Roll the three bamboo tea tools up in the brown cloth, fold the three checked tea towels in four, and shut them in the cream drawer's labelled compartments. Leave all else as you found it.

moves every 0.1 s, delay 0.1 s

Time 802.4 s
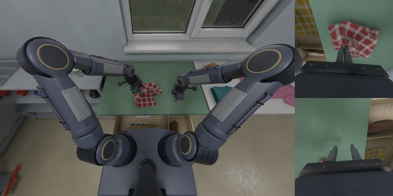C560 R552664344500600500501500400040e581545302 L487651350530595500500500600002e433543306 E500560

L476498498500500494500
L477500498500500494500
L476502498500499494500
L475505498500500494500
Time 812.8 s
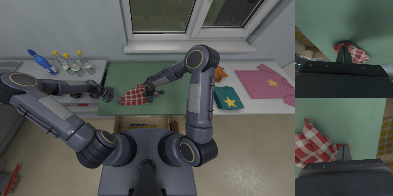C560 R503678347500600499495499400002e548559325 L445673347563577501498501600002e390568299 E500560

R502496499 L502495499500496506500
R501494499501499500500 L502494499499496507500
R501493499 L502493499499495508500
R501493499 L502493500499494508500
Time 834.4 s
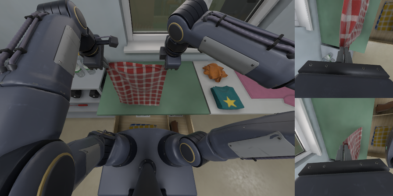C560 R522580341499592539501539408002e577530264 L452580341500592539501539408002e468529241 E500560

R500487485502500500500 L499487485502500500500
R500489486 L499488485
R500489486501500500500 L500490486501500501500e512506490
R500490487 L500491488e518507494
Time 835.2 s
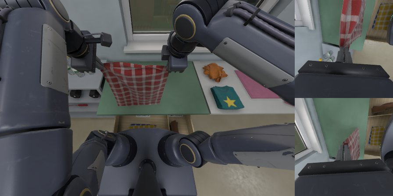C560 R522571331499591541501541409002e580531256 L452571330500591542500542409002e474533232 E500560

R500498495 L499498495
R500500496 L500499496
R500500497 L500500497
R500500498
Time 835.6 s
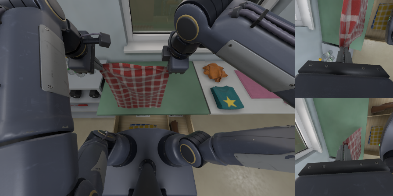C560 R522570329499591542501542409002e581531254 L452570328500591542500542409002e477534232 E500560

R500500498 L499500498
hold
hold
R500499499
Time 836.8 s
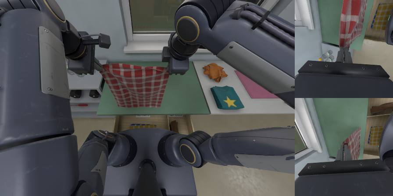C560 R522570328499591542501542409002e581531254 L452570327500591542500542409002e477535231 E500560

R500500500 L499502500
R500501500 L499504501
R500503501 L499506501
R500504502499501500500 L499507501
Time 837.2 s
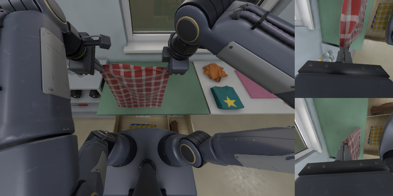C560 R522571328499591542501542409002e581531254 L452571328500591542500542409002e477535231 E500560

R500504502 L499508501
R500504502 L499509502499500500500
R500504502 L500509502
R500505503499500500500 L500508503
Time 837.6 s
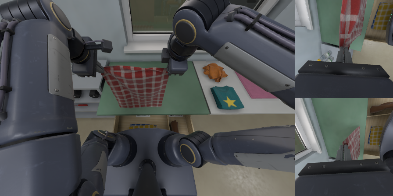C560 R522572329499591541500541409002e580531255 L451575329500591541500541409002e477534232 E500560

R500506505 L499508505
R500506508 L499508508499499500500
R500506511500500499500 L499507511
R500507513 L499507513
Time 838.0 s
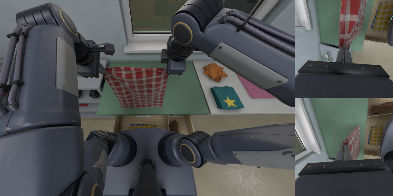C560 R522575332499592540500540408002e580531257 L452579331500592540501540408002e477534234 E500560

R500508514499500500500 L499507514499500500500
R500507514 L499507515
R500506515 L500506515
R500505515500500500500 L500505515
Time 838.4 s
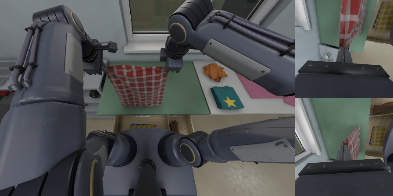C560 R521579338500592539500539408002e578530261 L451582337500592539501539408002e476531241 E500560

R500505516499500500500 L499505515500500501500e494495515
R500505515 L499505515499500500500e493495516
R500506516 L499505516
R500506516500500500500 L500506516500500500500
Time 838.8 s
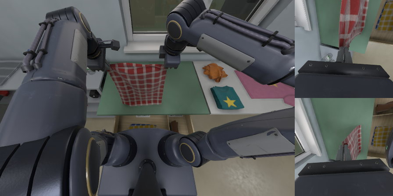C560 R521581345499593538500538407002e576530267 L451585344500593538501538407002e473530247 E500560

R500506515 L500507515
R500507514499500500500 L499507515500500500500
R500508514 L499508514499500500500
R500509515 L499509514
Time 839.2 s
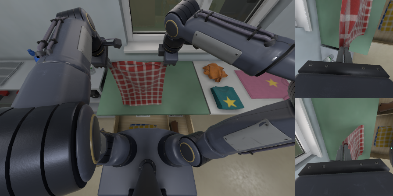C560 R521584352499593537500537407002e575530273 L451588351500593537501537407002e473529254 E500560

R500510514 L500509515
R500511514500500499500 L500510515500500500500
R500512515499500499500 L499512515499500500500
R500513516499500500500 L499514516
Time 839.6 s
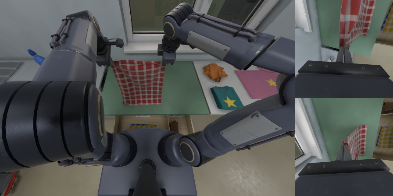C560 R521589359500593536500536407002e573531279 L451592358500593536501536407002e473529262 E500560

R501515517499500500500 L500515517499500500500
R501516517499500500500 L500516517
R500517518499500500500 L499518518499500500500
R500518518499500500500 L499519517499500500500
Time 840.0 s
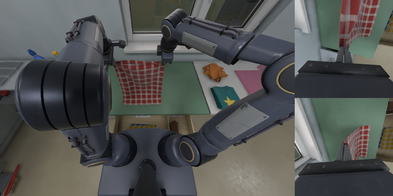C560 R521596366500594534501534406002e571533286 L451599366500594534501534406002e473530272 E500560

R500519518499500500500 L499519517499500500500
R500519517499500500500 L500518517499500500500
R500519517499500500500 L500519517
R501518517499500500500 L500518517499500501500
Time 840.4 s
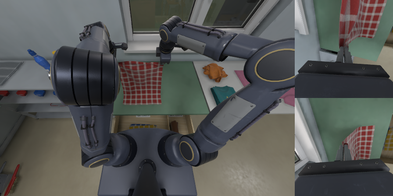C560 R521604374500595532501532405002e569536294 L451608374501595532501532405002e474533282 E500560

R500518517499500500500 L499519518
R500519518499500500500 L499519518499500500500
R500519518499500500500 L499519518498500500500
R500519519499500500500 L500519519
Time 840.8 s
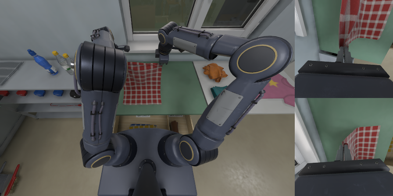C560 R521613382499595530501530405002e566540302 L451616382500595530500530405002e475538293 E500560

R501520519499500499500 L500520519499499500500
R501520518499500499500 L499520518
R500519516499500500500 L499519517499500500500
R500517514499500500500 L500517514499500500500
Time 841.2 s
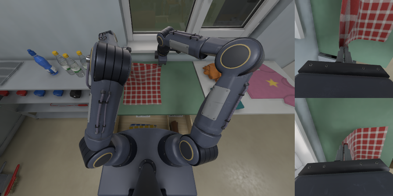C560 R521622391500596528501528404002e563546311 L451625391500596528501528404002e476545303 E500560

R500517513499500500500 L500517512499500500500
R500516510499500500500 L499516510499500500500
R500515507499500500500e500514513 L499515508499500500500
R500513506499500500500 L499514505499500500500
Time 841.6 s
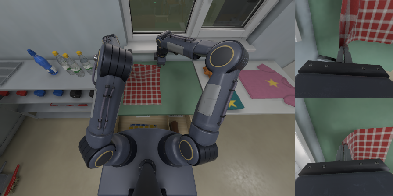C560 R521630397500597526501526403002e561552317 L451633396500597526501526403002e475550311 E500560

R501511504 L500511504499500500500
R500509502499500500500 L500508502
L500504500
hold
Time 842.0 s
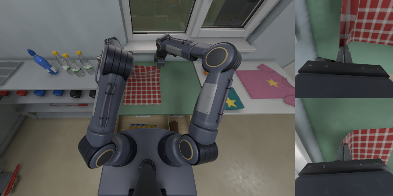C560 R521635399499597524501524403002e562555321 L451638399500597525501525403002e475554314 E500560

hold
L499499499
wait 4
R501500496 L500500496
R501501493 L500500492e505500498
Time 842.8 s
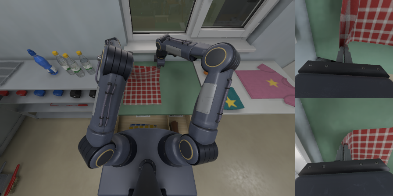C560 R521635399499597524501524403002e561556321 L451639399500597525501525403002e475554315 E500560

R501502490499500500500 L500501488
R501502487498500500500 L500502485
R501503485 L499502484
R501504484498500499500 L500502483
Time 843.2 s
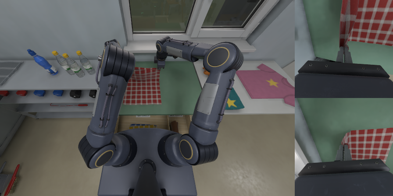C560 R521636395499597523501523403002e562554320 L451640395500597525501525403002e476552312 E500560

R501504485 L500503483
R501505485498500500500 L500504483
R501506483 L499505483
R502508482498500500500 L500507482
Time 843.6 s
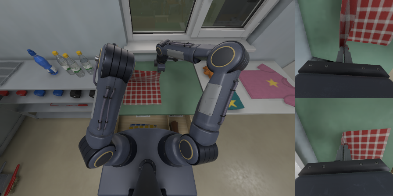C560 R522639389500598521501521402002e564552317 L451641388500597525501525403002e477549308 E500560

R502509481498500500500 L500509481
R502511481498500500500 L500510481
R502512481498500500500 L500511481501500500500
R502512481498501500500 L500512482
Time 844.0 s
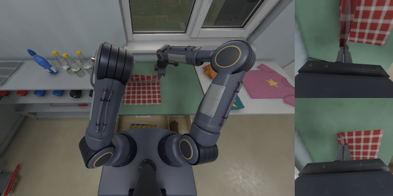C560 R522643382499598518501518402002e565550315 L452645380500597525501525403002e477546304 E500560

R502512482498500499500 L500512483
R502513483498500499500 L500512483
R502514483498500500500 L499513483501500501500
R502515483498500500500 L499514483
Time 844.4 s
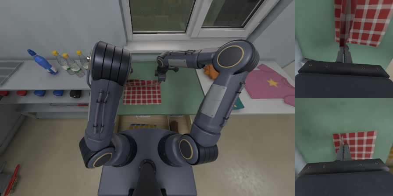C560 R523648374500599515501515401002e566549314 L452650373501597526500526403002e476544302 E500560

R502516483498500499500 L499515483
R501517484498500499500 L499516484
R501518485498500500500 L499516485501499500500
R502517486498500500500 L499515487
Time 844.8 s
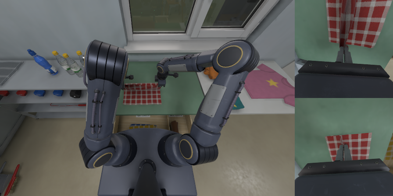C560 R523656367500599513501513401002e566550314 L452657366500596527500527404002e474543302 E500560

R503517486 L499515488
R502516488498500499500 L499515489
R502515489 L499515489501500500500
R502515491498500499500 L499514490
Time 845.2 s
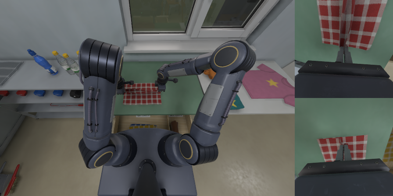C560 R523663362499599510501510401002e565551316 L453664361500596527500527404002e470543304 E500560

R502515491498500500500 L499513491501499501500
R502515492 L499513493501499501500
R502513493499500500500 L499512494
R502512495498500499500 L498510495501500500500
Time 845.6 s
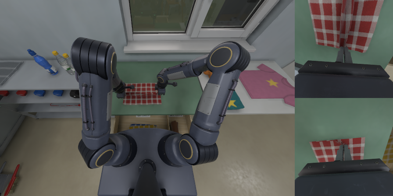C560 R524669359499600508501508400002e564553319 L453670357500596529500529404002e464544307 E500560

R502511496 L499509496
R501510497 L499508497502499500500
R501508497499500499500 L498506498
R501506498 L498504499
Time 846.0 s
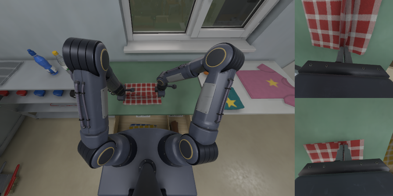C560 R524674357499600506501506400002e563556321 L453674355500595530500530405002e457545310 E500560

L499502499
hold
hold
R502501499
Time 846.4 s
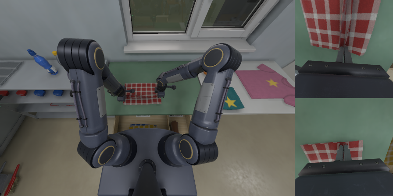C560 R524676357500600505501505400002e562556322 L453675355500595531501531405002e454545311 E500560

R502500499
R502497501 L499497501
R502493502 L499494503499500500500
R502489504 L499490505498500500500e533500494
R501486505501500500500 L499487507497499501500e538501492
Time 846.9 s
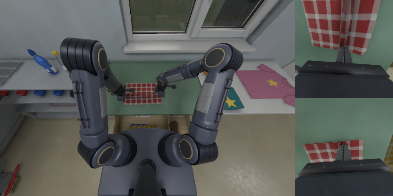C560 R524674357500600505501505400002e563556321 L453674356501596529500529404002e457545310 E500560

R501484507 L499485508498499501500e533501492
R501483508501500500500 L498485508498500501500e527502493
R500482510501500499500 L498484511498500500500
R500481512502500499500 L498483514
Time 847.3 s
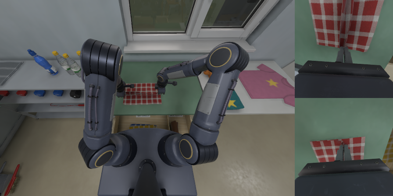C560 R524668360499600507501507400002e565554319 L453668359501597526500526403002e470545306 E500560

R500479516 L498481517499499501500
R500478519502500500500 L498480519498500501500
R500477522503500500500 L498479521
R500478521503500499500 L498480521499499500500
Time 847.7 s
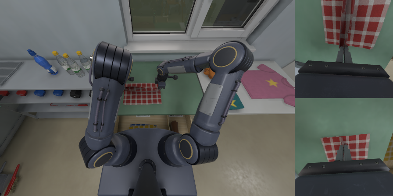C560 R523659368499600510501510400002e566552317 L452660367500597524500524403002e476546305 E500560

R500480521503500499500 L498481521499499500500
R500483520 L498484519499500501500
R500487516502500500500 L498488516499500501500
R501491512 L498492513498500500500
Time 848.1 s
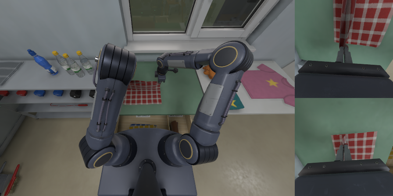C560 R523651376500599513501513401002e565552317 L452653375500598522500522402002e478547305 E500560

R501495509 L498495509
R501498507 L499498507498499501500
R501499504 L499499504498499501500
R501499502 L498500502498500500500
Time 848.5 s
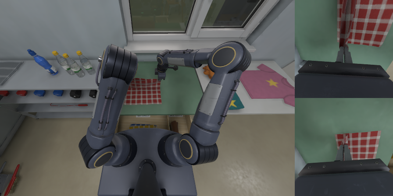C560 R523650380499599514501514401002e565553318 L452651379500598519501519402002e479550308 E500560

R500501498 L498502498498500500500
R501505494 L499505494498500501500
R502509488499500499500 L499509488498500501500
R502513484 L499512484498500500500
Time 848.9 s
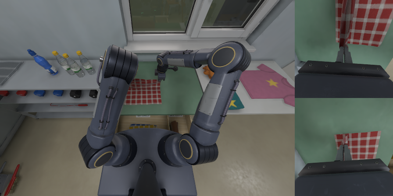C560 R523651379499599514501514401002e565553318 L452653378500599516500516401002e479551309 E500560

R501516481499500500500 L499515481498499500500
R501517481498500500500 L499516481498499500500
R502517481 L499516481498500501500
R502517482498500499500 L499516483498500501500
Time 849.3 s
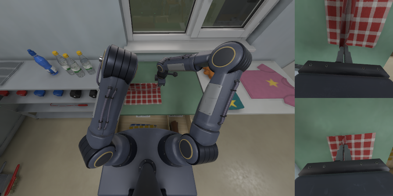C560 R523658371499599511501511401002e565553318 L452660370501599514501514401002e479550309 E500560

R502516484 L499516484
R502515487499500499500 L499515487498500500500
R502515488498500499500 L499514488498500500500e502507506
R502515489 L499514489
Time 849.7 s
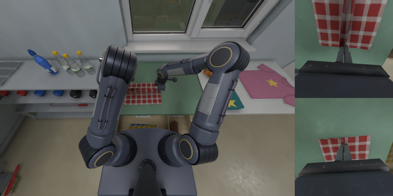C560 R524665365500600509501509400002e564553318 L453666364501599511500511401002e479551310 E500560

R502514490498500500500 L499512490499500501500
R502513491 L498511491498500501500
R502512493 L498511493
R501512494499501499500 L498510494499499500500
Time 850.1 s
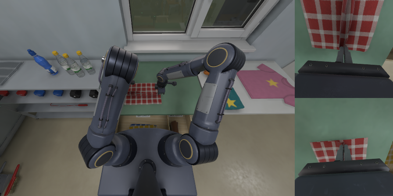C560 R524671361499600507501507400002e564555320 L453672360500600509500509400002e479553311 E500560

R501510495 L498508495499499500500
R502509496499500499500 L499506496
R502506497 L499504497499500501500
R502503498499500500500
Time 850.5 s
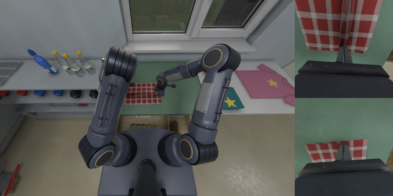C560 R524676359500600506501506400002e562557322 L453675358501600508501508400002e478554313 E500560

L498501500
hold
R501500499500500499500
hold
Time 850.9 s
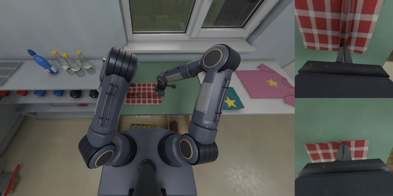C560 R524676359499600505500505400002e563558323 L453675358500600507500507400002e479555314 E500560

L498499499
R502501498499500499500 L498500497
R502501496498500499500 L498500496
R502501494497500499500 L498500494
